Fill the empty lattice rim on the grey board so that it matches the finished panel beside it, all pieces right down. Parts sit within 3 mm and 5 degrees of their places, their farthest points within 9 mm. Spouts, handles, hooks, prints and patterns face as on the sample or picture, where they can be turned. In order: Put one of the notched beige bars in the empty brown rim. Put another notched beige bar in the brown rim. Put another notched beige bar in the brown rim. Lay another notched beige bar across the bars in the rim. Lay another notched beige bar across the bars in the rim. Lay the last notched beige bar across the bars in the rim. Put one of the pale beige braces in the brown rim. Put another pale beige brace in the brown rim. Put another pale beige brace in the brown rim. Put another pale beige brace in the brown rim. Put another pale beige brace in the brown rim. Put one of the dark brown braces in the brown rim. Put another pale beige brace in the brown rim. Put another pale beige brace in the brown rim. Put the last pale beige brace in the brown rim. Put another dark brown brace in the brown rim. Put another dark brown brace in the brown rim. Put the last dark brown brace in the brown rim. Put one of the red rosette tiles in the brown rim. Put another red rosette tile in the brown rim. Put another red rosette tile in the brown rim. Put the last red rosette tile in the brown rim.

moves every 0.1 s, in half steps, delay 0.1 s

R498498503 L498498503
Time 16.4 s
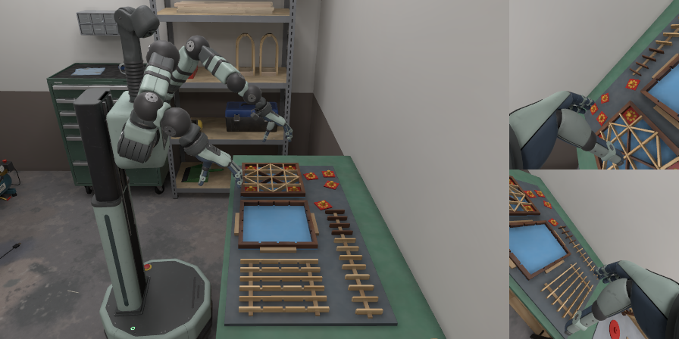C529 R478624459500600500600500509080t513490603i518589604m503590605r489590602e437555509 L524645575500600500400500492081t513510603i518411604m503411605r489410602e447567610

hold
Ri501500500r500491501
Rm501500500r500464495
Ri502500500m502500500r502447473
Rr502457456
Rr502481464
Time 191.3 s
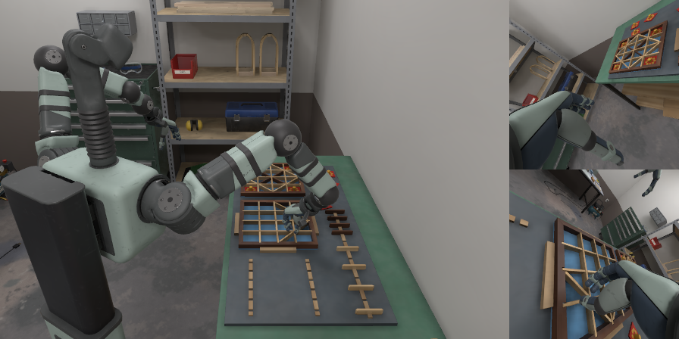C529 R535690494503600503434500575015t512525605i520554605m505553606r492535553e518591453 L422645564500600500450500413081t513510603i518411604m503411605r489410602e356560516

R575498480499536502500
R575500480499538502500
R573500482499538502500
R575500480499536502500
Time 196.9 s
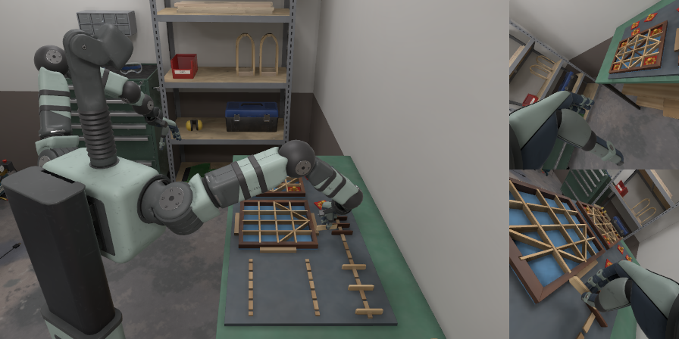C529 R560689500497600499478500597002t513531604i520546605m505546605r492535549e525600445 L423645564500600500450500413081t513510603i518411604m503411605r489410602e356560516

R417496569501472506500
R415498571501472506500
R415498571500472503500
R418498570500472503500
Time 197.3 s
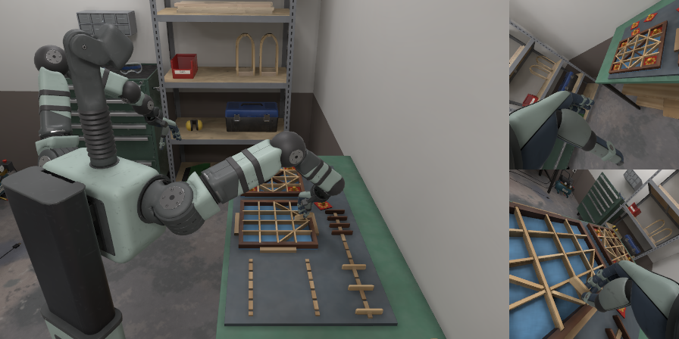C529 R542689515494600499458499591002t513531604i520546605m505546605r492535548e521599455 L423645564500600500450500413081t513510603i518411604m503411605r489410602e356560516

R417496572499472504500
R419496569499472504500
R417498569502472504500
R426504561502476504500
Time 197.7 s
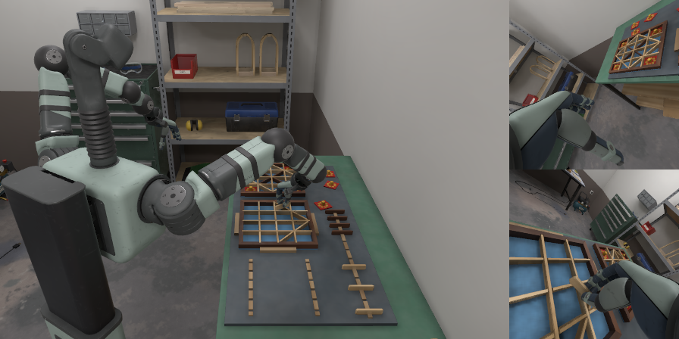C529 R524689530492600496440498580002t513531604i520546605m505546605r492535548e515602466 L422645564500600500450500413081t513510603i518411604m503411605r489410602e356560516

R436508551500480503500
R456512536502486501500
R474512520502490501500
R487510507
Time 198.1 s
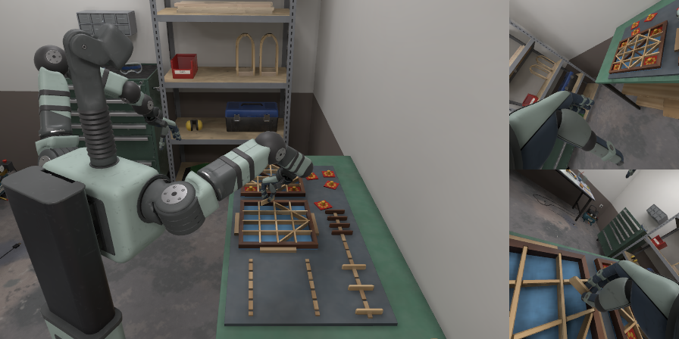C529 R512691540491600496430497571002t513531604i520546605m505546605r492535548e511607474 L422645564500600500450500413081t513510603i518411604m503411605r489410602e356560516

R494508501
R498504499
hold
hold
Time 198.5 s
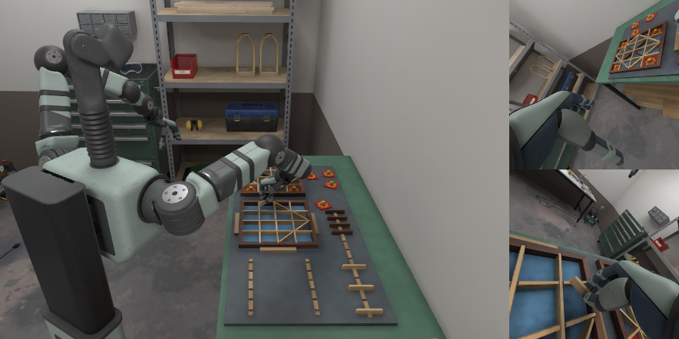C529 R511693541491599496429496570002t513531604i520546605m505546605r492535548e510610476 L422645564500600500450500413081t513510603i518411604m503411605r489410602e356560516

hold
hold
hold
R500500497
R500500497498500499500
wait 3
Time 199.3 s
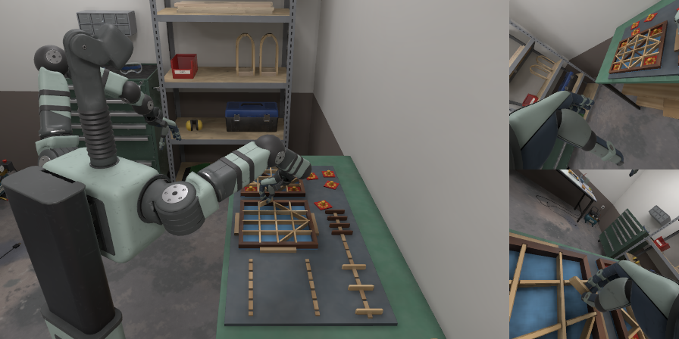C529 R512693541491599495429497570002t513531604i520546605m505546605r492535548e510610476 L422645564500600500450500413081t513510603i518411604m503411605r489410602e356560516

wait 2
R499500492502500501500
R500502487
R500506490
R500508497
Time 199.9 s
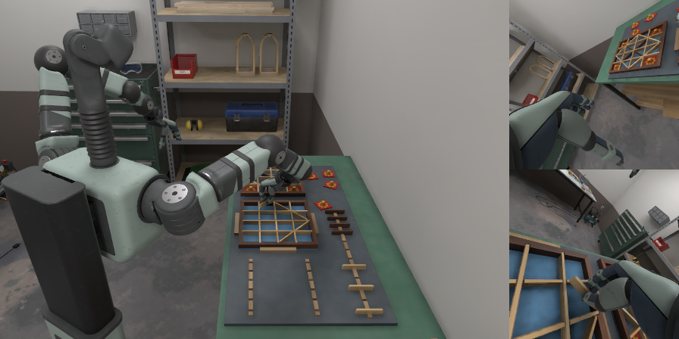C529 R512694540490599496429496570002t513531604i520546605m505546605r492535548e511610475 L422645564500600500450500413081t513510603i518411604m503411605r489410602e356560516

R502508501
R503504502501498498500
R498502499507498495500
R495504496512500489500
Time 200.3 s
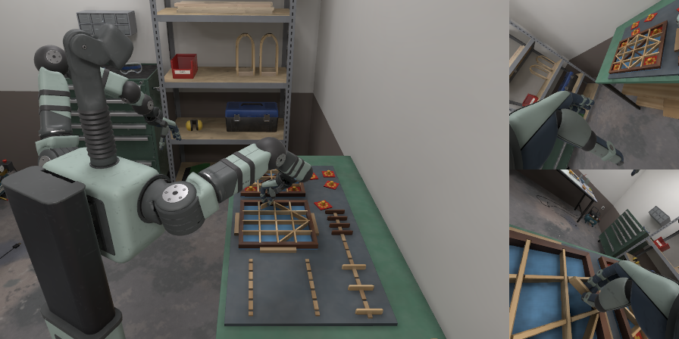C529 R513695540491600496428496570002t513531604i520546605m505546605r492535548e511612475 L422645564500600500450500413081t513510603i518411604m503411605r489410602e356560516

R492506494514502486500
R492510494514500486500e490476503
R497506495509500489500
R498502496
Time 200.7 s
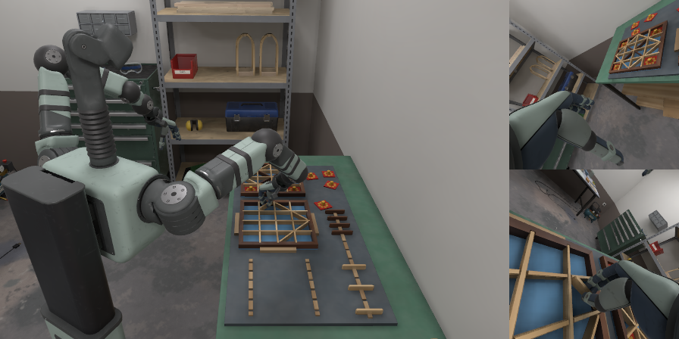C529 R512697540501600506428496569002t513531604i520546605m505546605r492535548e509606476 L422645564500600500450500413081t513510603i518411604m503411605r489410602e356560516

R497502498500500500500
hold
hold
hold
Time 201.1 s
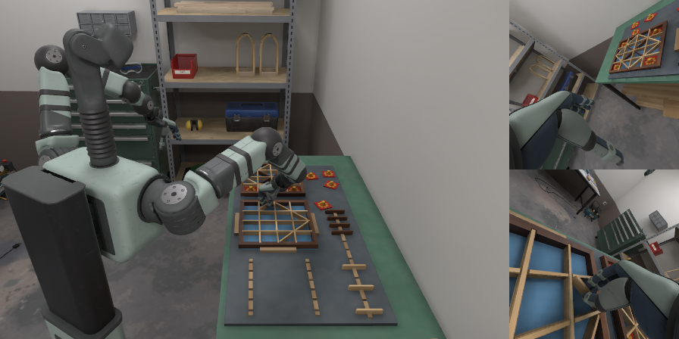C529 R512697540501600507428496570002t513531604i520546605m505546605r492535548e508605476 L422645564500600500450500413081t513510603i518411604m503411605r489410602e356560516

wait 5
R500506497498500499500t502513496i499495498m500495498
R497510498t503520492i498491497m499491496
R497514498497500498500t503521491i498490496m499490495r500501499
R497514498
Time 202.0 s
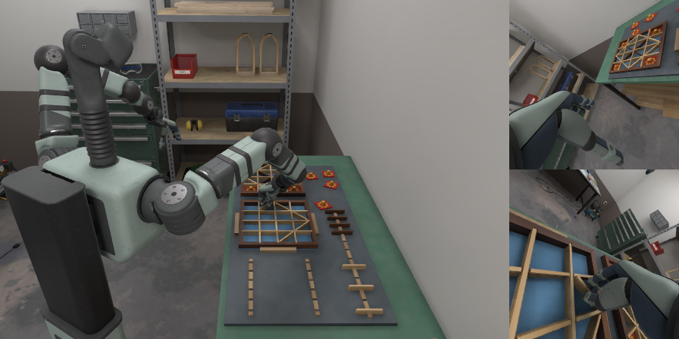C529 R512698540502600506428497570001t513533604i520546606m505546605r492535548e508606477 L422645564500600500450500413081t513510603i518411604m503411605r489410602e356560516

R498512499498500496500
R498510499
R500508497498500499500m500491496
R500508497
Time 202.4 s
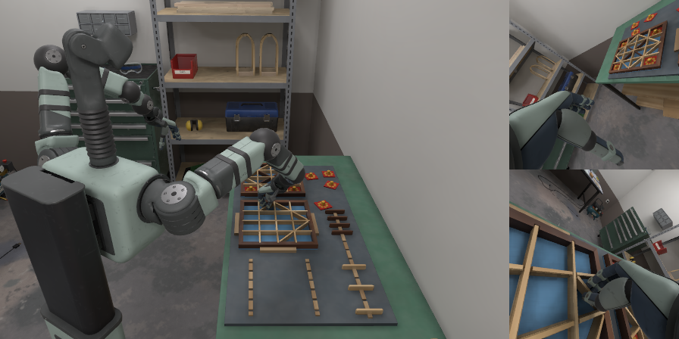C529 R512700540504600505428499569000t512532604i519545605m504546605r492536548e507607478 L422645564500600500450500413081t513510603i518411604m503411605r489410602e356560516

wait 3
R500506497t502511496i499495498m500496498
R500504497t501500500i500499500m500499500
R500502497t500499500i500501500m500501500
hold
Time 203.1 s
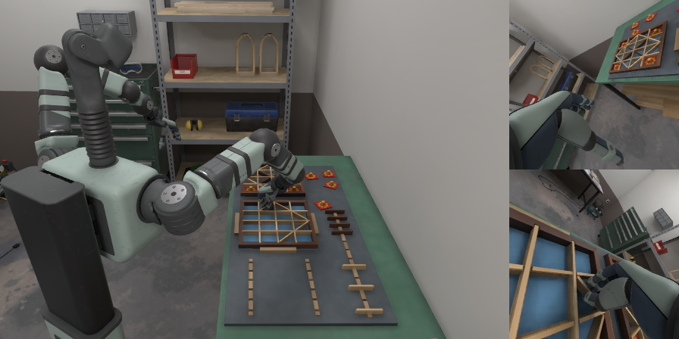C529 R512700540504600505428500569001t513532604i520546605m504546605r492536548e507607478 L422645564500600500450500413081t513510603i518411604m503411605r489410602e356560516

Rt500500499i500501500m500501500
R500494497t500499500i500501500m500501500
R498484499t500495500i500505500m500505500
R500472497t500494500i500507499m500507499r500499504
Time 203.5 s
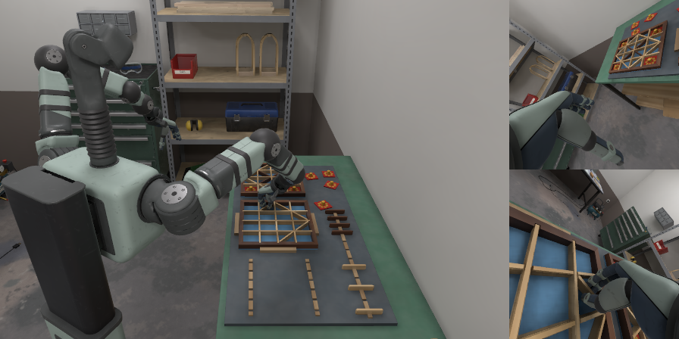C529 R512700540504600504428500569005t513530604i520548606m504548605r492536548e507607478 L422645564500600500450500413081t513510603i518411604m503411605r489410602e356560516

R505462494500502500500t500496500i500505500m500505500
R517458488500508500500t500499500i500501500m501501500r500499504
R547464473499518502500t500499500i500501500m501501500r500499504
R578474457500526503500
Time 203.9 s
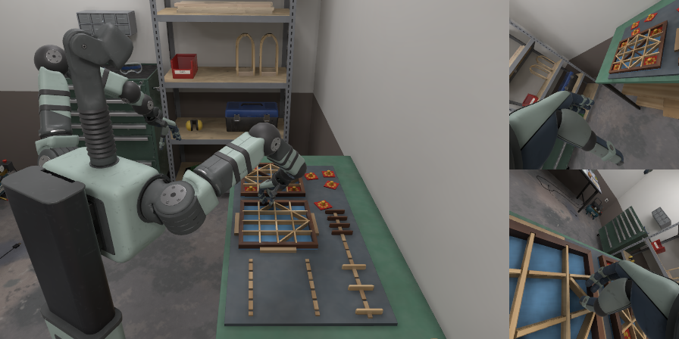C529 R515692538504600504431500572015t512525604i520553605m505553605r492535552e508600474 L422645564500600500450500413081t513510603i518411604m503411605r489410602e356560516

R594486447500532503500m500501500r500499503
R596496444499534502500
R598498445499534502500
R595500445499534502500
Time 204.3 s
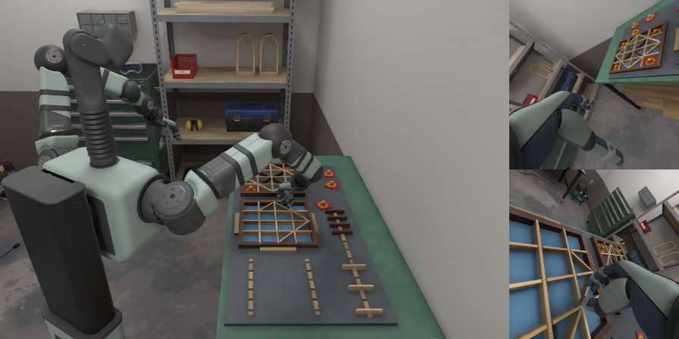C529 R533690529503600503447499585017t512524604i520554605m505554605r492534555e515599466 L423645564500600500450500413081t513510603i518411604m503411605r489410602e356560516

R598500445499534502500
R598500445499534502500
R595498445499534502500
R595500445499534502500
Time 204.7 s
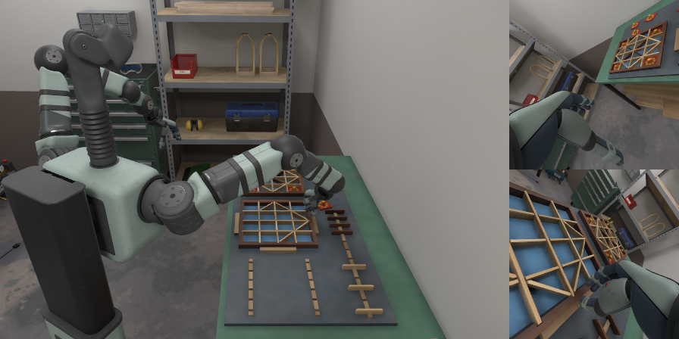C529 R554690518502600501470499595017t512524604i520554605m505554605r492534555e522603456 L422645564500600500450500413081t513510603i518411604m503411605r489410602e356560516

R590504449499532502500
R577510454499528502500
R553514468500520500500
R531516481498512499500
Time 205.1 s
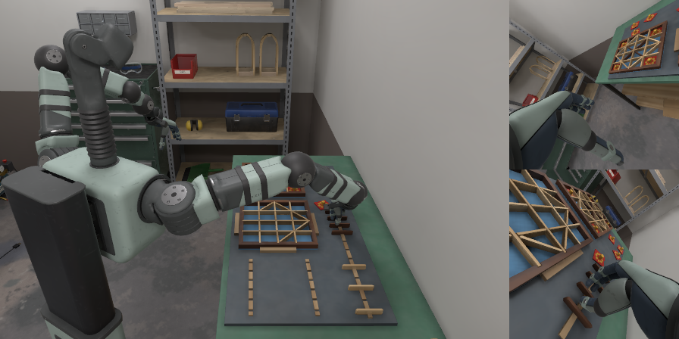C529 R573691507500600500493500600017t512524604i520554605m505554605r492534555e527611448 L423645564500600500450500413081t513510603i518411604m503411605r489410602e356560516

R512514492
R501510498500502500500
hold
hold
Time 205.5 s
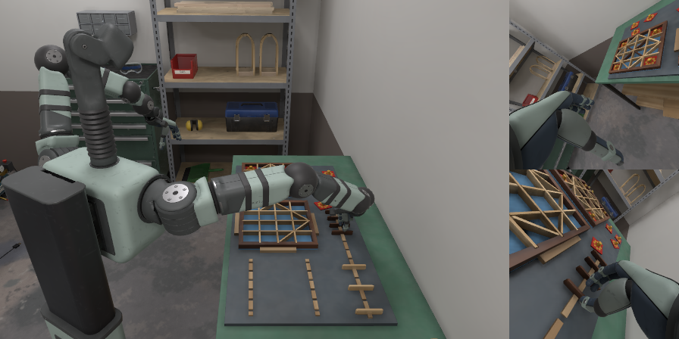C529 R578695505499600500499500600017t512524604i520554605m505554605r492534555e528617446 L423645564500600500450500413081t513510603i518411604m503411605r489410602e356560516

hold
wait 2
R494496501
R493496502
hold
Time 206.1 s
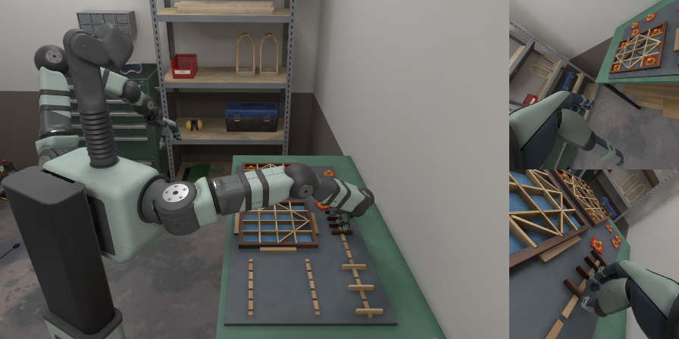C529 R578695505499600500499500600017t512524604i520554605m505554605r492534555e528617446 L423645564500600500450500413081t513510603i518411604m503411605r489410602e356560516

hold
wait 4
R497506498501500498500
R497516498
R497520498
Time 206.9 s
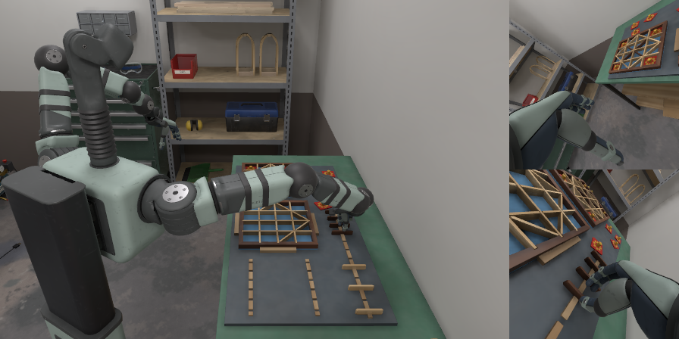C529 R578695506500600500499500600017t512524604i520554605m505554605r492534555e528617447 L423645564500600500450500413081t513510603i518411604m503411605r489410602e356560516

R498518499t500501500i500499500m500499500
R497514498t500502500
R496508499t501506499i500497499m500497499r500500498
Rt500501500i500499500m500499500r499500500
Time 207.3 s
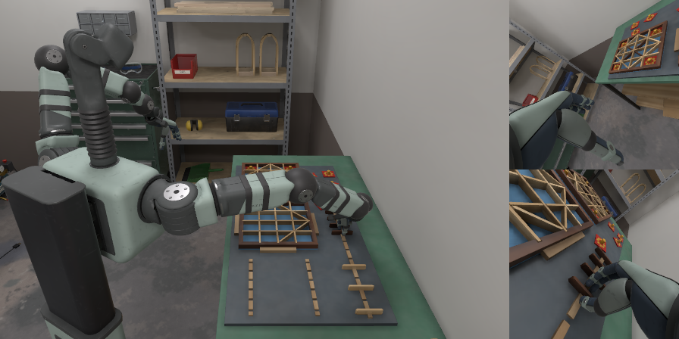C529 R578700505500600500499500600015t513526604i520553605m505553605r492534555e528621447 L423645564500600500450500413081t513510603i518411604m503411605r489410602e356560516

Rt500503500i500499500m500499500
Rt500503499i500499500m500499500r500500498
Rt500505498i500498499m500497499
Ri500497499
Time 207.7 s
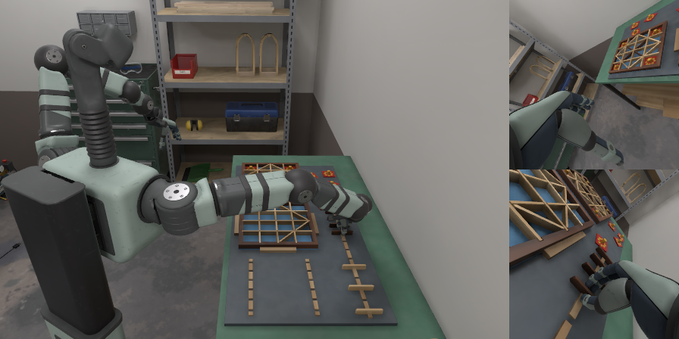C529 R578700505500600500499500600010t513529604i520552605m505552605r491534554e528621447 L423645564500600500450500413081t513510603i518411604m503411605r489410602e356560516

Rr500500498
Rt500501500r500500498
Rr500500498
Rr500500498
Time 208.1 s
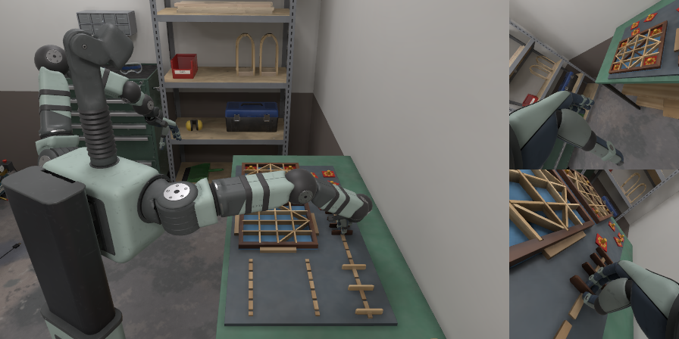C529 R578701505500600500499500600005t513532602i520549604m505550604r492534551e528621447 L423645564500600500450500413081t513510603i518411604m503411605r489410602e356560516

Rr500501498
hold
R496488499m500499500r500501499
R496478499r500501499
R496470499t500501500
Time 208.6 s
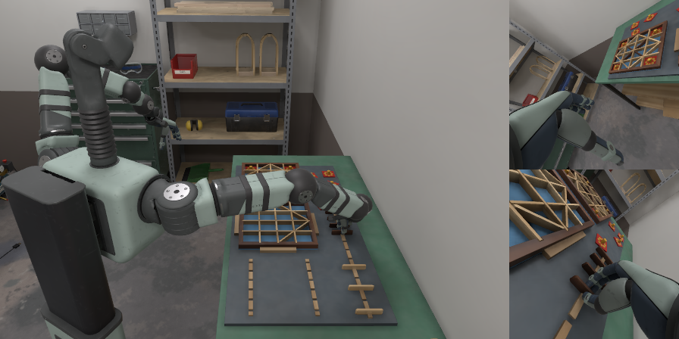C529 R578699505500600501499499600005t513532603i520549604m505549604r492535549e528619447 L423645564500600500450500413081t513510603i518411604m503411605r489410602e356560516

R492466501
R468460511502508501500
R444458519503518502500t500502500
R418466526503528502500
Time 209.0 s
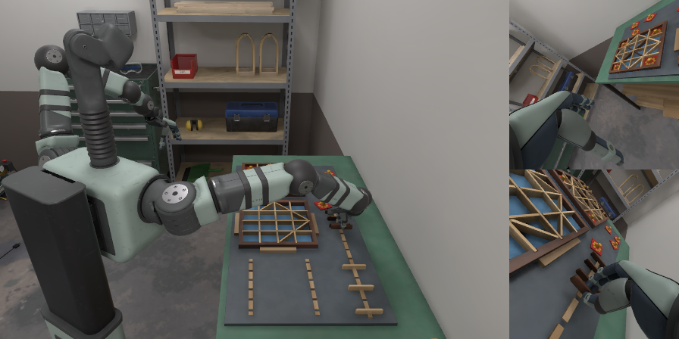C529 R575693506500600501501499600004t513532603i520549604m505549604r491536548e527611447 L423645564500600500450500413081t513510603i518411604m503411605r489410602e356560516

R399482530502534504500m500499500
R391494531502536504500i500499500e460430524
R390498532502536504500
R391498531502536504500i499498500m500498499
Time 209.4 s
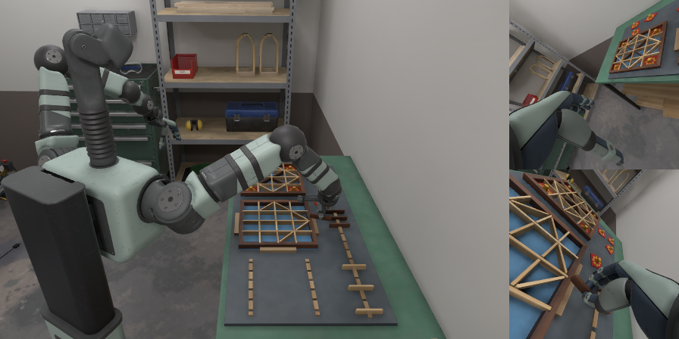C529 R556689512498600503525497597004t513532603i520549604m505549604r491536548e519592452 L422645564500600500450500413081t513510603i518411604m503411605r489410602e356560516

R390498532503538505500t500502499
R390498532503536505500
R391500531502536504500t501503499m500499500
R399502530502534504500
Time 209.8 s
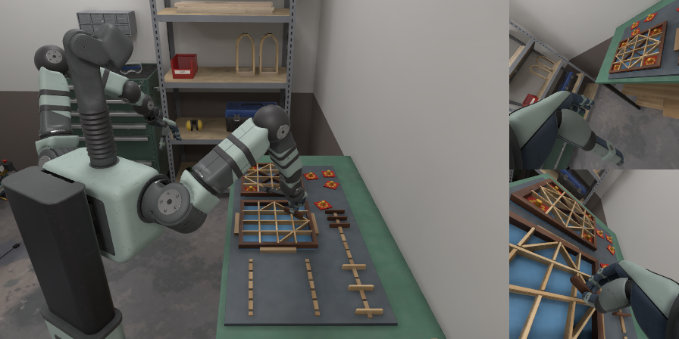C529 R533689519496600506550497586003t513532603i519549604m505549604r491536548e509582460 L423645564500600500450500413081t513510603i518411604m503411605r489410602e356560516

R412506527502530504500
R437510518503522502500
R461512510502514501500t500502500
R482512503
